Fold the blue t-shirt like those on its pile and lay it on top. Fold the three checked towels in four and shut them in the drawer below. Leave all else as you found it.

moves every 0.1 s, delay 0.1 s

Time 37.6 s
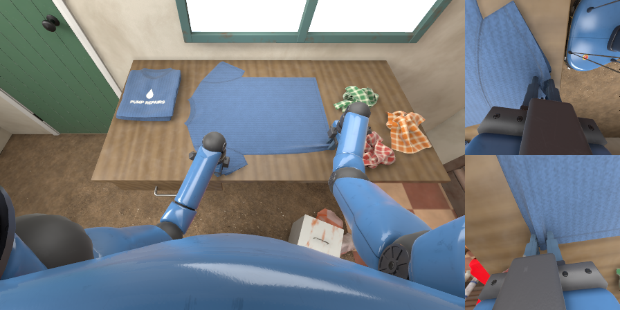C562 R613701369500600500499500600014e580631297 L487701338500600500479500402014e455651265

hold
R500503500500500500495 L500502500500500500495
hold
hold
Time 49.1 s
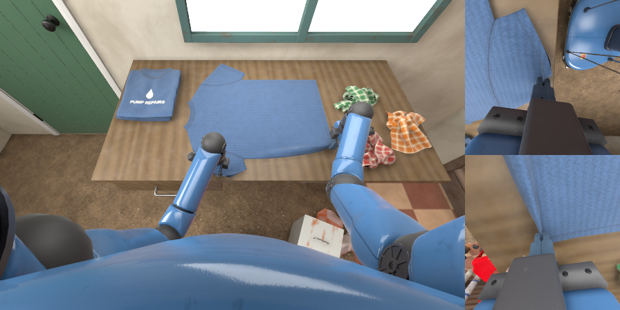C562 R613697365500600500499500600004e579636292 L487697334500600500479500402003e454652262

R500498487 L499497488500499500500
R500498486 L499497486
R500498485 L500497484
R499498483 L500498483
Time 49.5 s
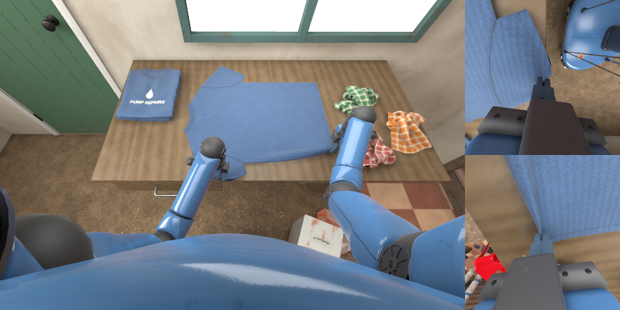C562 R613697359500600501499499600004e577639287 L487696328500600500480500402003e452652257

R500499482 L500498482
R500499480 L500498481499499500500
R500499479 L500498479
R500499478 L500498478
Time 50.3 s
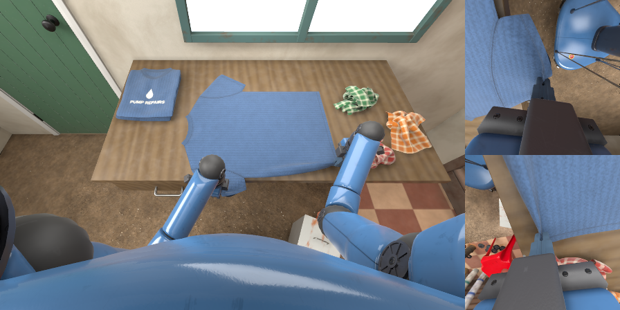C562 R613696341500600501499499600004e572647271 L487694310500600500481500402003e444653244

R500499477 L500499476
R500500478 L500500477
R500500479 L500500478
R501500480 L500500480
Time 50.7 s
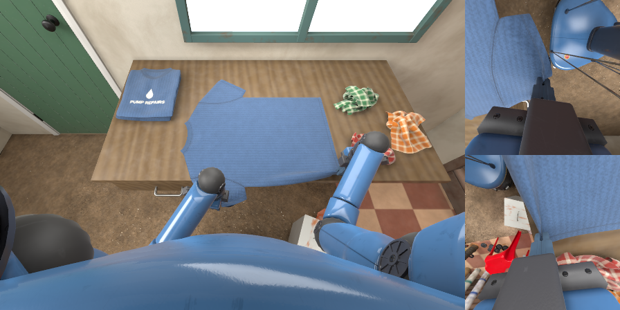C562 R613695331500600501499499600004e569650264 L487694300500600500482500402003e439652237

R501500481 L500500481
R500500482 L500500483500499499500
R500500485 L500499485
R500500491499500500500 L500499491
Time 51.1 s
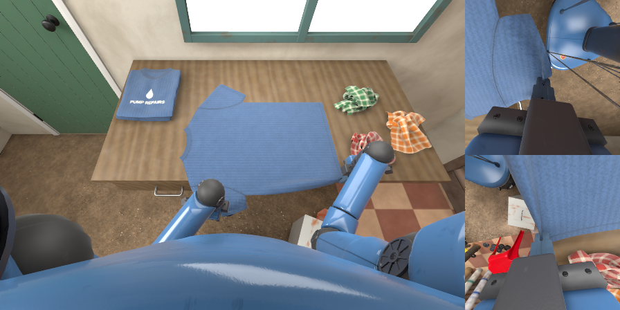C562 R613696323500600500499500600004e566651259 L487694292500600500483500401003e433650233

L500500497
hold
hold
hold
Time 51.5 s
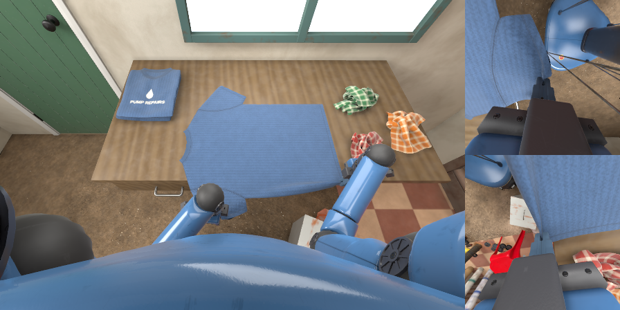C562 R613696322500600500499500600004e566651258 L487694291500600500483500401003e433650233

hold
hold
hold
hold
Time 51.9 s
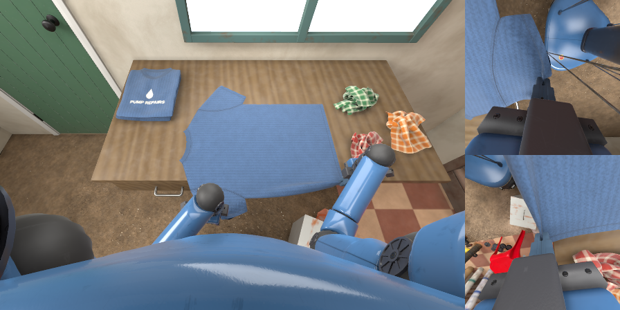C562 R613696322500600500499500600004e566651258 L487694291500600500483500401003e433650233

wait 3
R500498500 L500495501501500500500
R500497500 L500491501502499500500
R500496501 L500489502502499500500
R500496501 L500488503502499500500
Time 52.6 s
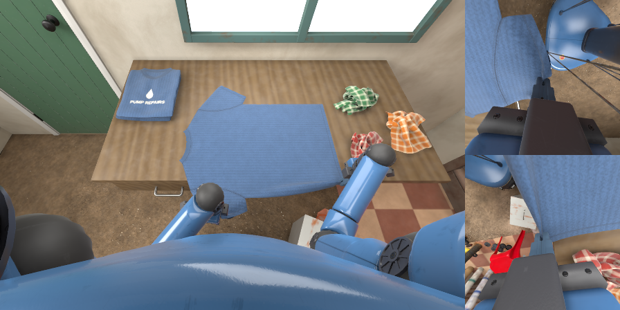C562 R613695322500600500499500600004e566651259 L487692291500600502484502401003e433650233

R500497501 L500488505502499500500
R500497501 L500487506503498500500
R500496502 L500487507503498500500
R500495502 L500486508503499500500
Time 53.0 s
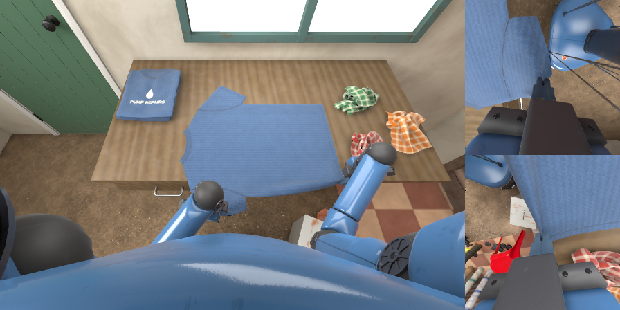C562 R613693322500600500499500600004e567651259 L487686293501600506486506401003e434651234

R500496502 L500486510503499500500
R500496503 L500486511503498499500
R500496504 L500486512504498499500
R500496504 L501486514504498500500
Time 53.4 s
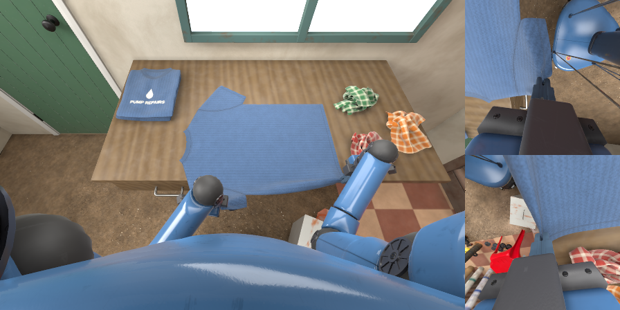C562 R613691324500600500499500600004e568650261 L487680298501599510488510401003e437651237

R500496505 L501486518504498500500
R500496506 L500487522504498499500
R500497507 L500488525505498499500
R500497507 L500489527505498500500
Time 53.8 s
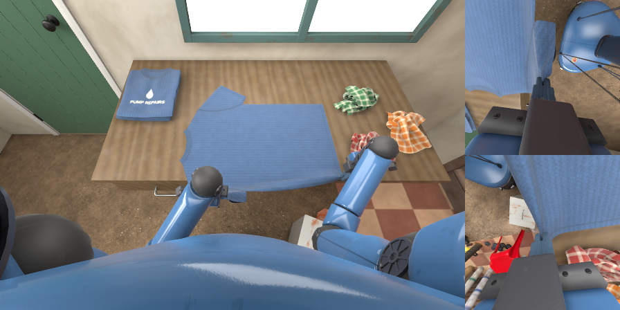C562 R613690326500600500499500600004e569650263 L487674306502599516491516402003e442652242

R500497507 L500490528505498500500
R500498508 L500491529504498500500
R500499509 L500492531504498500500
R500499510501501500500 L500493534505498499500
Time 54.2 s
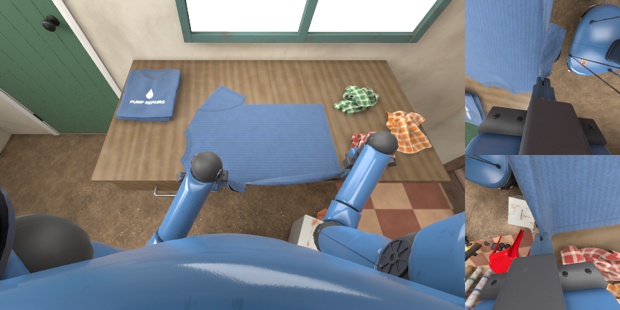C562 R613689329500600500499500600004e570649266 L487670319502597522494522403003e448653250

R500499510 L501494536505497499500
R500499510500500500500 L501496536505497500500
R501499510 L500498536503498500500
R501500510 L499499535501498500500
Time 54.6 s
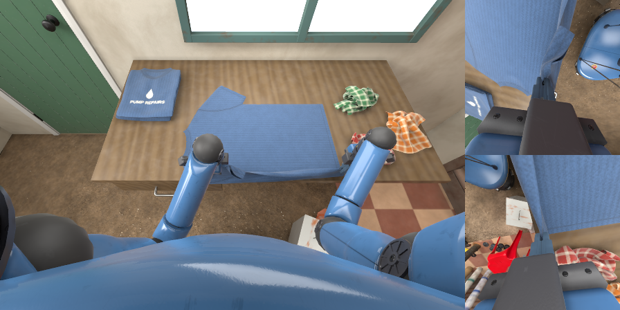C562 R613689334500600500500500600004e571648269 L487668335501596529498529404003e453652259

R500501510 L500502534499497499500
R500501511 L500505534497497499500
R500502510 L500507533496497500500
R500503509 L500508532496497500500
